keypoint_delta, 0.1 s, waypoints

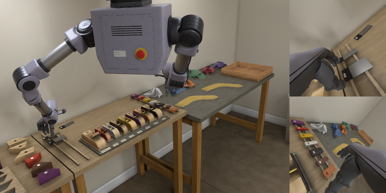R 128 681 1675, -6 100 -4, 38 6 92, 96, tips 15 -12 123, 26 105 124, 5 106 125, -16 106 122, -40 102 103. L -626 770 1349, -2 100 -8, 73 -3 -68, 53, tips 15 -13 124, 24 -81 125, 5 -81 125, -11 -40 66, -27 -38 59. Base. Camera 1698, -2 39 92, 100 6 0

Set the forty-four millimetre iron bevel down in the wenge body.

R500500499t500500500 L489505483510503515497499514t500500500i500499500m500499500r500499499l500500499 B500500500
